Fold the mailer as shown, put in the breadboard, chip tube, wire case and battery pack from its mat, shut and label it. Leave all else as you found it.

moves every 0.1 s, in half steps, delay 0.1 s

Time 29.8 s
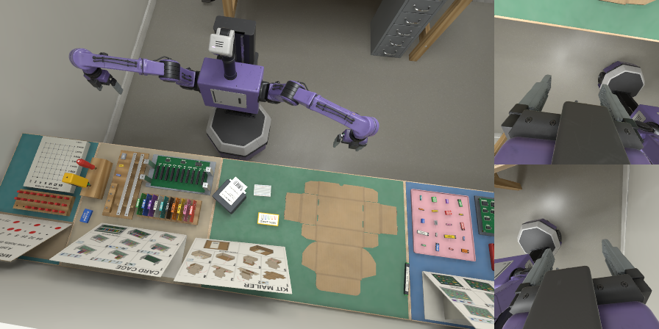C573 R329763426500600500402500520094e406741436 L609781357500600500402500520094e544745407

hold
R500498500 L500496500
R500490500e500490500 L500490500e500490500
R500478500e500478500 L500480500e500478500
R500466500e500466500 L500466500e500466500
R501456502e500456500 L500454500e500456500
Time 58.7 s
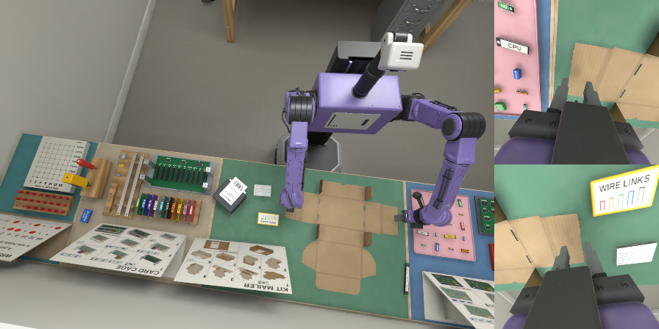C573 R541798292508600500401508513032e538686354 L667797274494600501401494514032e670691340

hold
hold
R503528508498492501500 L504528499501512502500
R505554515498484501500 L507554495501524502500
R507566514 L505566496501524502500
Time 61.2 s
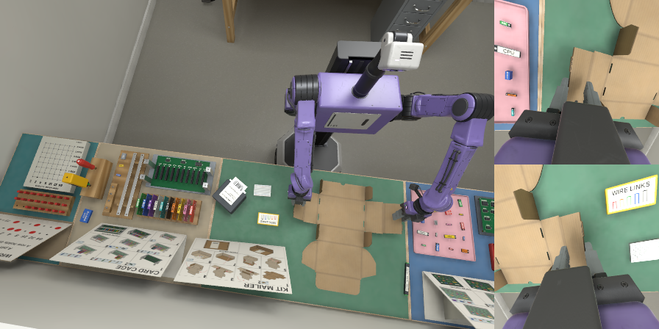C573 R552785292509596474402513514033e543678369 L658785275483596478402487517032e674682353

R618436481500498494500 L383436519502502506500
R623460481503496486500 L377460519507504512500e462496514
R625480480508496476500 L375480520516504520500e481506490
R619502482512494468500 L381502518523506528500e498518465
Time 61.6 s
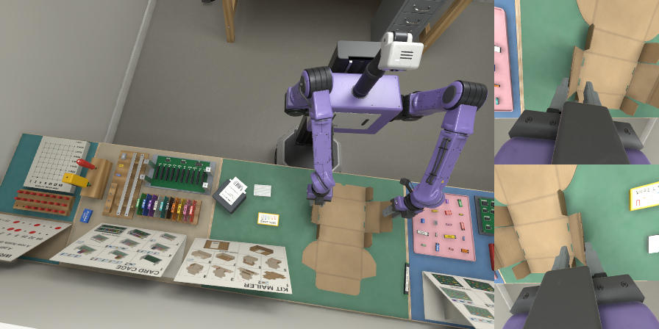C573 R570773289512596474402515513033e551676373 L640773278481596479403485517032e666678360

R611518483514494463500 L389518517526506531500e513526447
R590530484516496462500 L409530514526506531500e521530439
R566530489516496467500 L433530509524504525500
R528506494514496480500 L472506504520504514500
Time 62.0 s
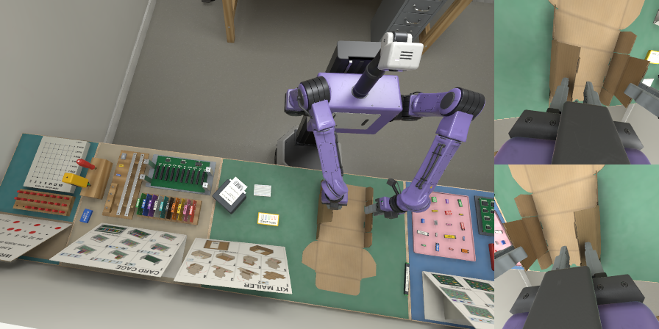C573 R588775286529594482406532512033e548680364 L622775281466594493407468517032e666682353

R492474503513496495500 L506474500515504501500
R464440507515498512500 L537440495510502486500
R450424508514496522540 L548426498506504475510
R454442497509478524540 L528444520495520470500
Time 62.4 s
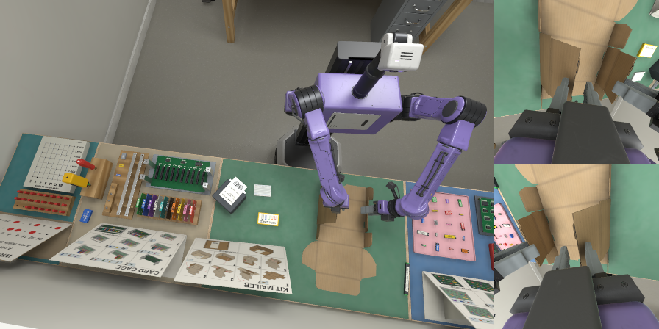C573 R590773286536593491408537514033e544682360 L620773280463593503408463515032e667684349

R463474481501458521540 L499474543485540471500
R471500468495438517520 L469502567476558475500
R475512460492426513500 L455514580472570474500
R478516457490420512500 L449518589470576475500e473476572
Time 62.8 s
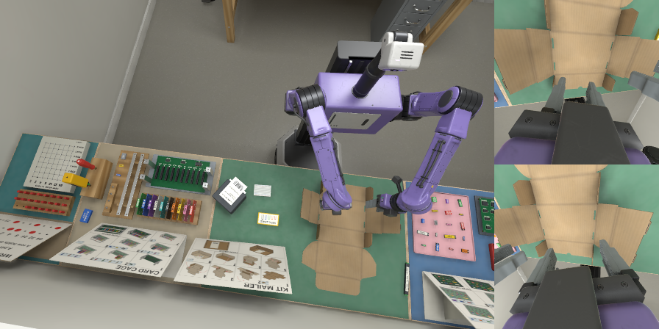C573 R583767284525597498403525497088e545683359 L622767286478598502408479533042e663680357

R478516457490418512500 L447518594469578473500e492480560
R477516455490416514500 L442520593470580475500e508484546
R477518455490416514500 L438524593470580475500e512488534
R479520452490416514500 L430528593470580477500e506492521
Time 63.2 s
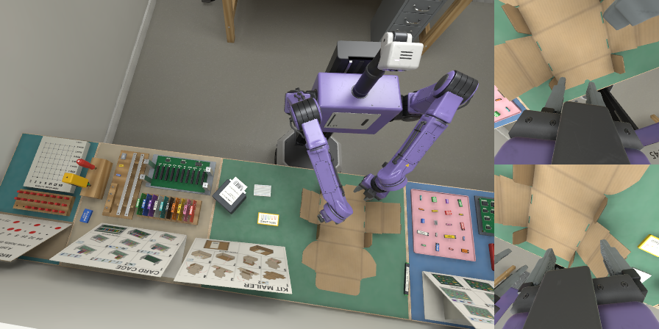C573 R580769277518598503414517453088e543689350 L613770301492599491429501571042e660677367

R479522452488418513500 L424534596473582478500e494498513
R477524453488418513500 L416540596475580479500e482504498
R477532455490418512500 L411548594476578481500e472510480
R480550456490422512500 L409558590479576482500e458518466
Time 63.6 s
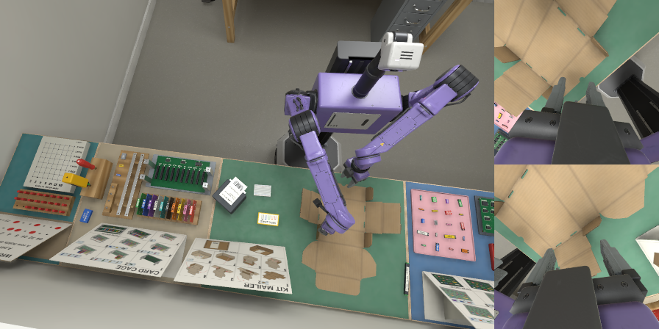C573 R576773269508600503444507417088e542696343 L601775316498597477469521593042e659676370

R481568460491432512500 L415566582481570483500e449524459
R487576471495452508500 L437568561488550490500e448528457
R495572485 L460566538494530494500e458526460
R498550494 L483546517497514499500e473518472
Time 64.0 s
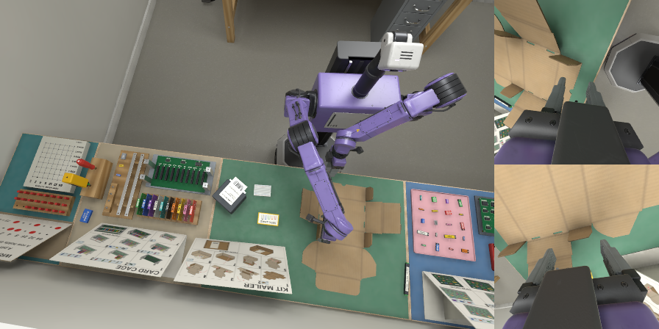C573 R573782263501600501480501402088e542703337 L588785329497594467509533594042e652679364

R502526499498498501500 L495526508e488510483
hold
hold
hold
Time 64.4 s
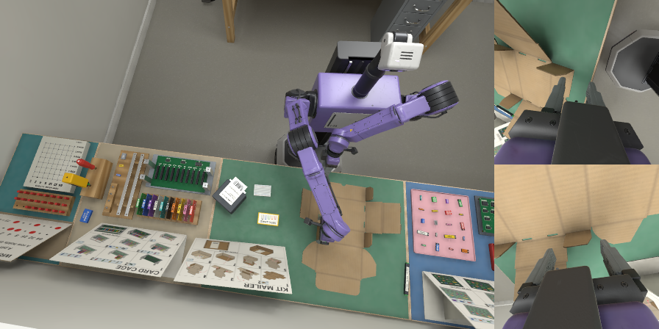C573 R573788262500600500484500401088e542705335 L585791331495594466515534593042e648681361

R500500500
R500516500 L503516497e496506489
R501542497500502500500 L509542495500502500500e491518469
R501562497 L511562494e482528456
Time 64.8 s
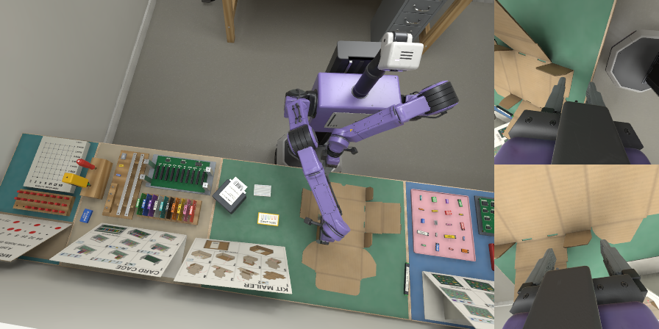C573 R573789262500600500484500401088e542705335 L585791331495594466515534593042e648682360

R501570497 L509568495e479532452
R501556504 L502554493e482530457
R503534514 L499534485e493526462
R504506524 L496508478e507516468
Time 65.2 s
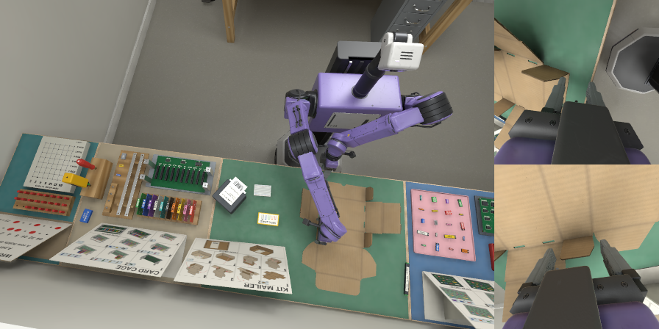C573 R573799262500600500484500401088e543709332 L587801330495594466516534593042e645686353

R505482530 L496486472
R507468536 L494470466
R508464546 L493462456
R509466554 L491462446
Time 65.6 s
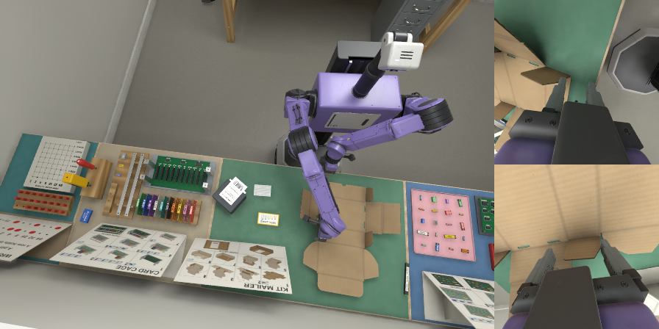C573 R574798265500600499483499401090e542706335 L586801327495594467516534593040e647688349

R512472562 L491468439
R510480562 L490476431496500501500
R508488559 L489488429488500502500
R508496550510500498488 L489498428476500504500e477500513
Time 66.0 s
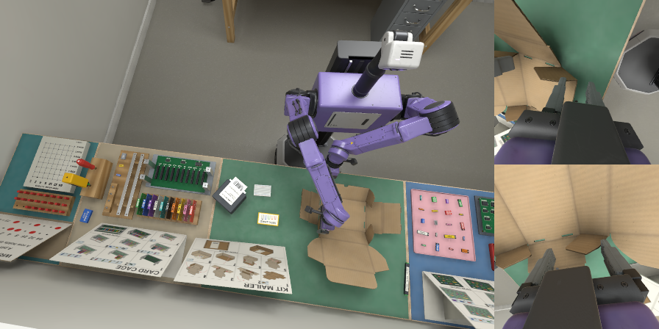C573 R575791274500600497483497401090e541698341 L585794319494594466516535592041e651689346

R507502542518500498500 L489508429458500507500e454498532
R505504532520500497500 L492512441458500507500e458504519
L493512462470500505500e488518483
R502508510 L497510480e519532446
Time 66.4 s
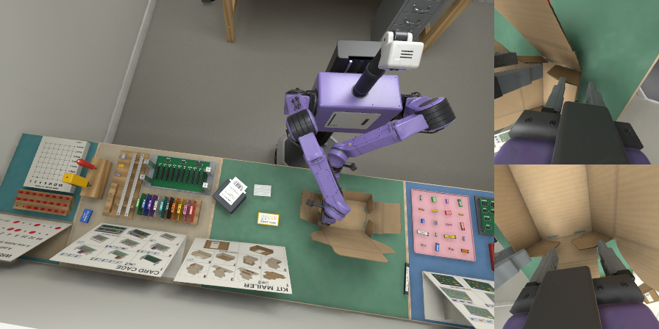C573 R576789281501600502483502401078e540695344 L583793309491585449514552584042e647688350

Le540544424
Le549554417
R500510506508500499490 L501508491497500499500e540556428
R501510515512500498500 L498512482484500502500e508540459
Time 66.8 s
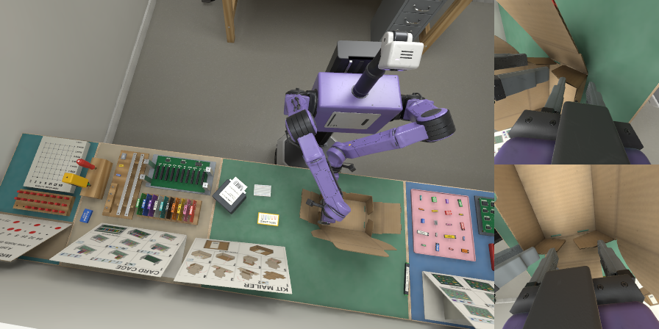C573 R577789281501600504483505402078e540695343 L583794307490581443513558580042e651694340

R502510523514500497500 L497516474474498503500
R503512526514500497500 L495518474474500505500
R502516523506500500500 L497516480482500502500
R501522515491500503500 L498514488490500502500
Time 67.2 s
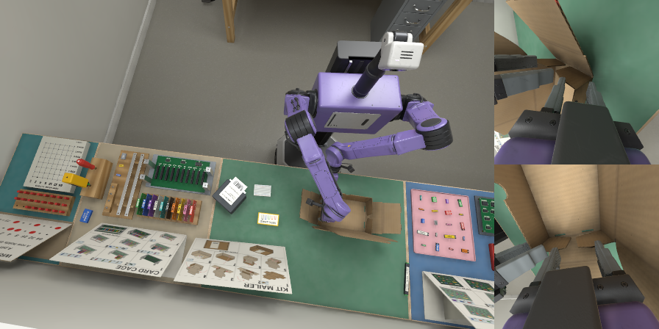C573 R577790284502600509483509402068e539696343 L582795304489574433512568573043e650698336

R501524508481500505500
R499522504482498504500
L502504499504500499500
L503488503506500498500
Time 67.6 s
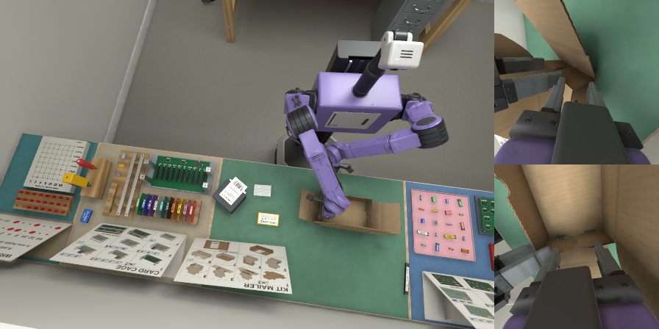C573 R577791286500600501483501401068e540693346 L582795302488569429511572569043e648698337

R498514501502500499500 L512470509511496500515
L533450509520486508500
L560438506531472516500e604468501
L584428497538460522500e637472502
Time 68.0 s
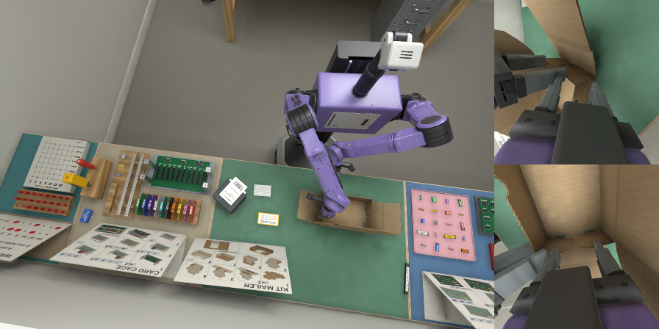C573 R577791286501600499483499401068e540692347 L584792304489573433509568572057e652696338

L604420488542448527500e654478508
L614434480544442529500e650492514
L616446467544436527500e640506515
L617458453543432525500e625516516
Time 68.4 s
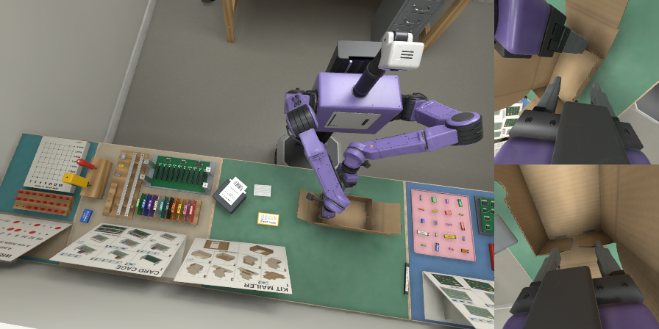C573 R578791286501600499483500402068e540692347 L599781303493585448481550585058e675692338

L618468445540430524500e610524516
L618474438540430524500e597528514
L617476436540430522500e584528514
L617478434540430522500e571528513
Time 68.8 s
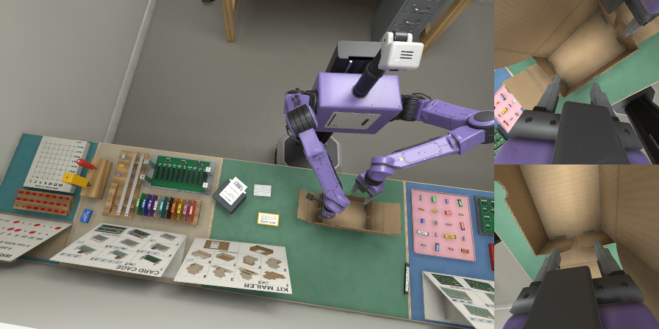C573 R577791286501600499483500401068e540692347 L618774295496594467444525579058e694695341

L617478434539430520500e560528512
L615478435537430521500e550528509
L613480436537432521500e543528506
L615486437535436519500e537530502
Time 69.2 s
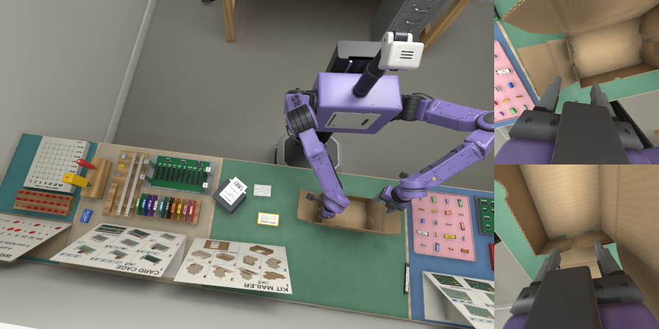C573 R577791286501600499483500401068e540692347 L636770285493599486416502554058e705700343

L617498441532444518500
L618518451524458513500
L614532461515472507500
L597540474
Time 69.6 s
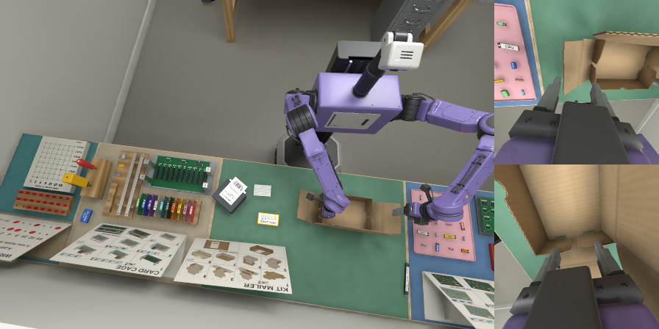C573 R577791286501600499483500401068e540692347 L655769275484599501404485523058e711705343

L574536482
L543524489
L519512495
hold
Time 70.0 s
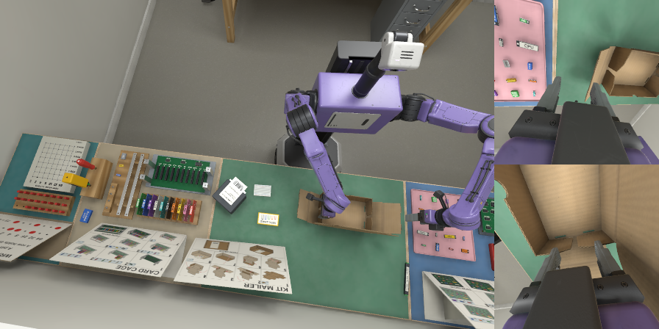C573 R578791286501600499483500401068e540692347 L669775272483598503403482516058e716709344

L499502498500500500500
hold
L499502498e504506499
L500524500e508514497
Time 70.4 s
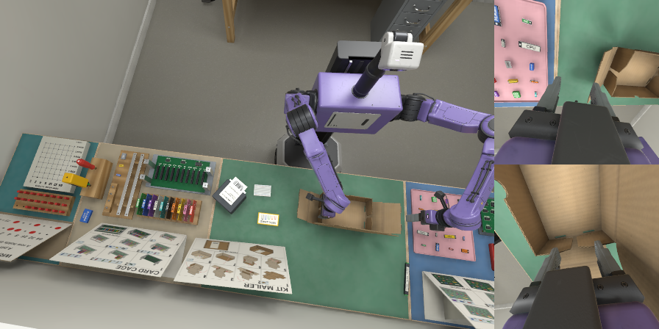C573 R578791286501600499483500401068e540692347 L670776271483598503403482516058e716710344

L503552501500498500500e511522494
L498568501e507522491
L494564500e504520488
L484544502
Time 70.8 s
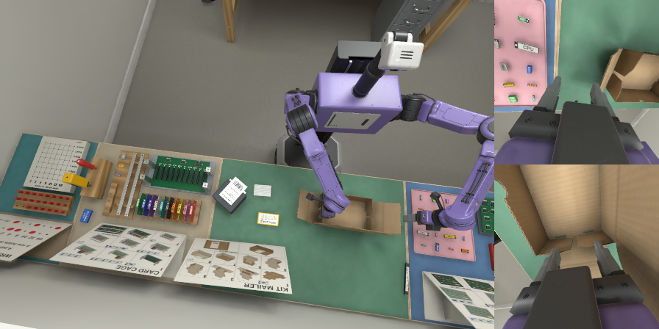C573 R578791286501600499483500401068e540692347 L670783272483598503403482516058e717712343

L474516503
L455490506
L439466507
L423458511
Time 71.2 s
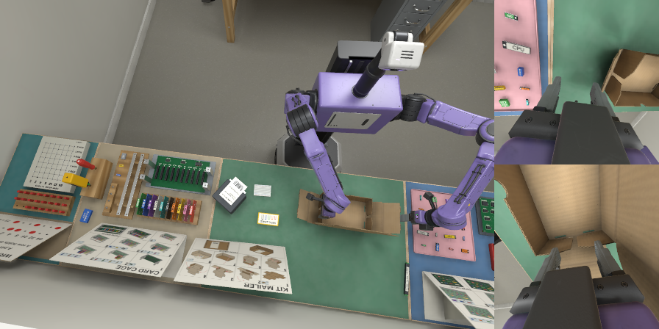C573 R578791286501600500483500401067e540692347 L665785273483598503403482516058e716713342

L413458512e459470487
L407466512e456474484
L403476514e453476481
L407488512501500502500e456484480
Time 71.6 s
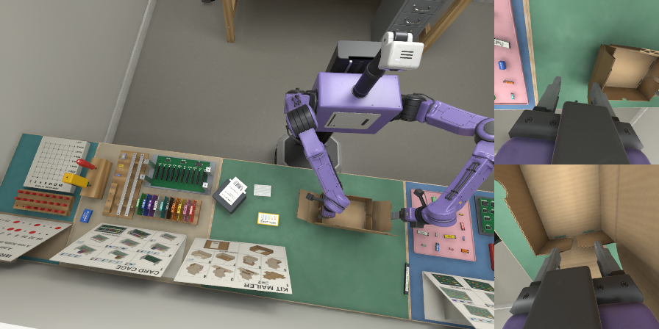C573 R577791286501600499483500401067e540692347 L652779275483598503403483516058e710708340

L415502512502500506500
L423518511503500514500
L431534510502500518500
L435546509504500524500
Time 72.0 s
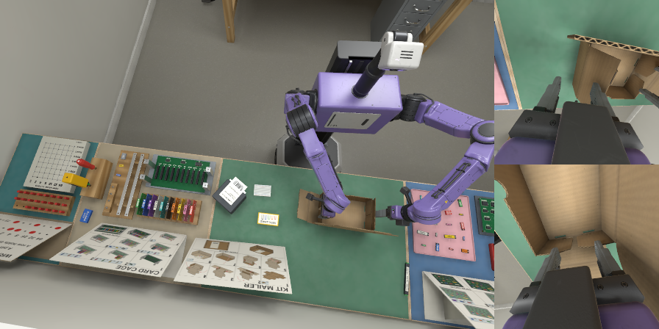C573 R577791286501600499483500401067e540692347 L638779277479598503404479515058e704706336

L437556508505500526500
L447556506504500516500
L462552505499500498500
L478548504496500484500e461498480
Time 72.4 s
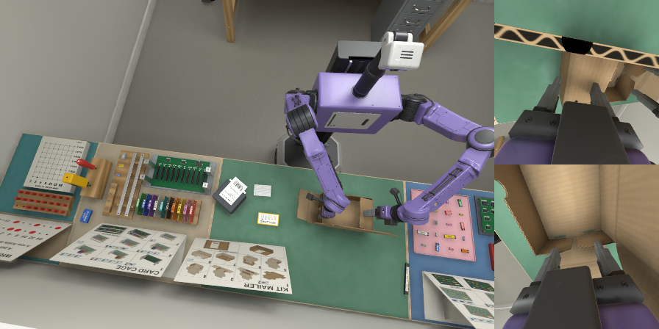C573 R577791286501600500483500401067e540692347 L629788278468595505406468515058e703711333

L490550502496500476497e457496481
L500550500495500470500
L506552498495500463490
L513552495494500460500
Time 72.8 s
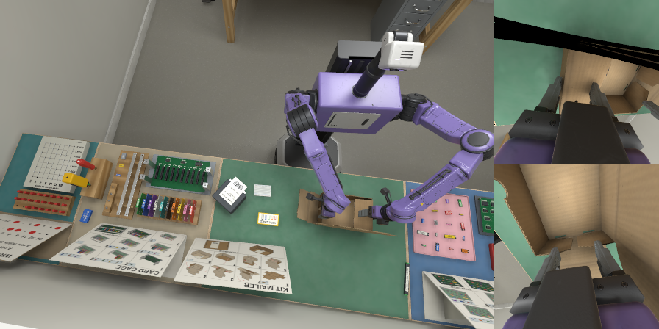C573 R577791286501600500483500401067e540692347 L628794279482598503403482516049e696710330

L515550495494500460492
L521544493495500468500
L521540494496500476491
L523532494
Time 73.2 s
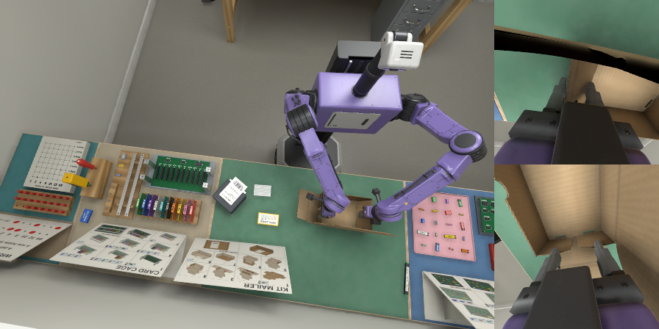C573 R577791286501600499483500401067e540692347 L630801278502600500401502516034e685707328

L519528495499500492496
L517522494
L517524494501498496496
hold
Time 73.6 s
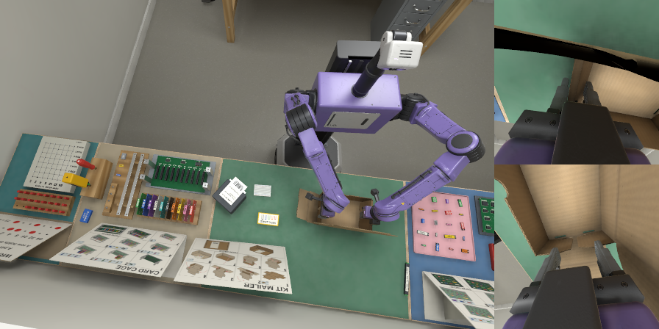C573 R577791286501600499483499402068e540692347 L631803278505600499401505516031e683707327

L517526494500498494490
hold
L517528494501498491490
L517528494501498491490
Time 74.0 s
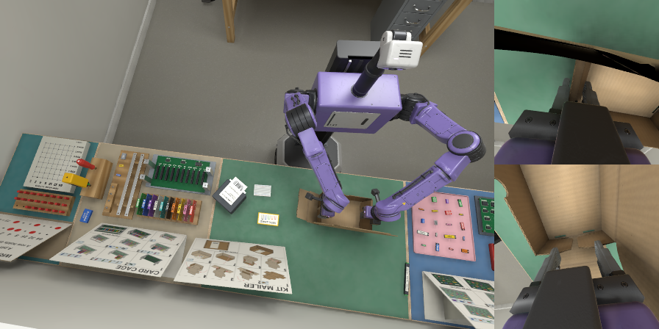C573 R577791286501600499483500402068e540692347 L631804278503600499401503516027e684708327

L517530494501498491490
L517532494500498489490
L515534495500498489490
L515534495500498489490
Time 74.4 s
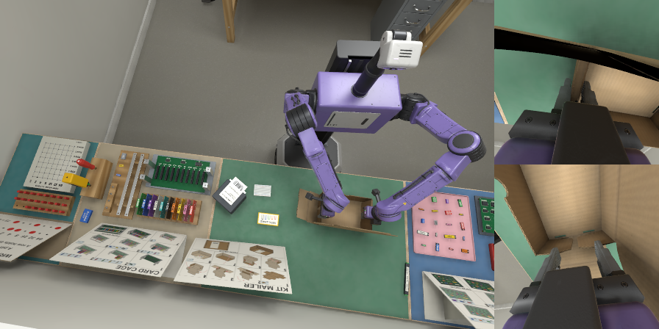C573 R577791286501600499483499401067e540692347 L631804278503600499401503516023e684708327

L515536495500498489490
L515538495
L515540495
hold
hold
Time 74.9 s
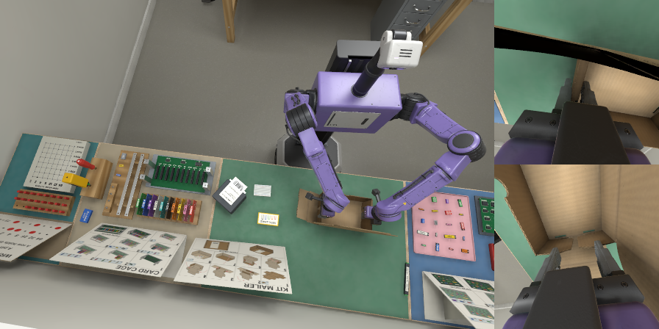C573 R577791286501600499483500401067e540692346 L632804278503600498401503516022e684708327

L513530495e489508493
L513518495
L511510496
L511504496
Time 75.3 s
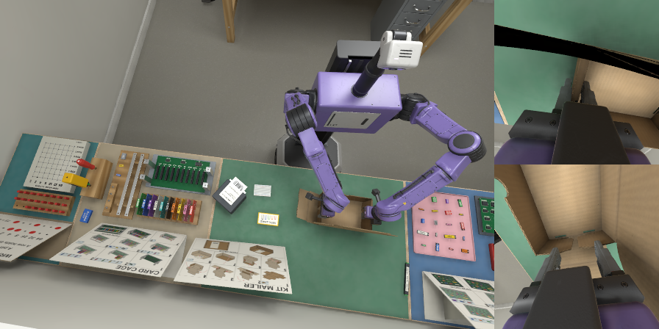C573 R577791286501600500483500401067e540692347 L632804278503600498401503516021e685708327

L509500497
L509498497501498491490
L508498497502500493491
L505500496502500493492
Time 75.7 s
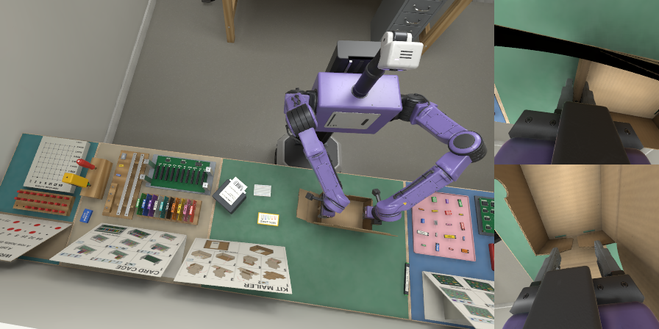C573 R577791286501600500483500401067e540692347 L633803278504600498401504516015e685708327

L503500497502500493493
L503502497502498495493
L501502497502498495493
hold
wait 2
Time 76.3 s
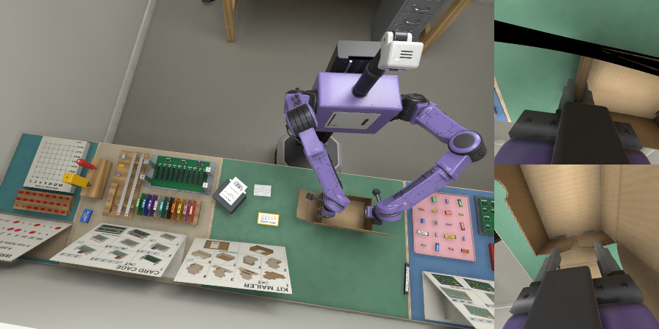C573 R577791286501600499483500401067e540692347 L633803278505600498401505516014e684707327

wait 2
L503508497
L503514497
L503516497
L503516497502498495504
L501516497
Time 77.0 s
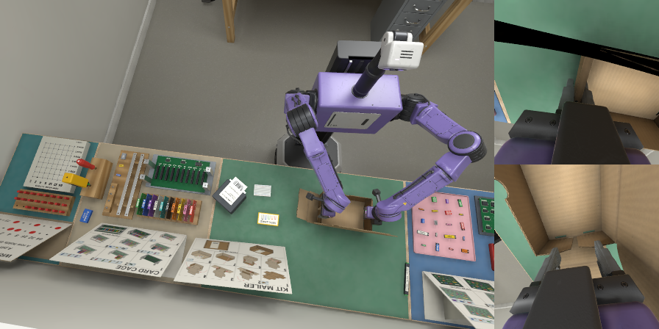C573 R577791286501600499483500401067e540692347 L633804278505600498401505516014e684708327

L501518497
L501520497501500497500
L501520497501500497510
L501514497503500501507
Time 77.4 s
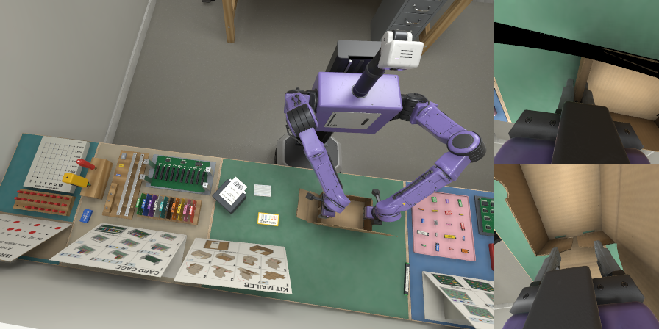C573 R577791286501600499483500401067e540692347 L633804278506600498401506516015e683708327

L497486497502500506500
L496446499502498510500
L496416499502498510500e533474526
L495402498e525468529
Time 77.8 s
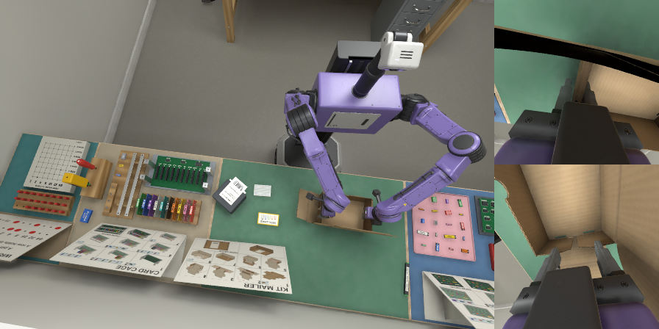C573 R577791286501600499483499401067e540692347 L633803278504600500401504516022e685707327

L493412498500500500500e511470524
L483440500500500494500
L473468501499500492500
L471496502501500491500
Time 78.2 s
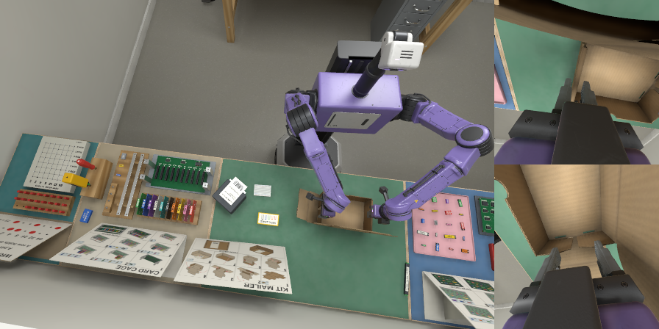C573 R577791286501600499483499401067e540692347 L632789278502600499401502515022e687702332

L475514503499500492500
L485528499
L493534498
L497536497
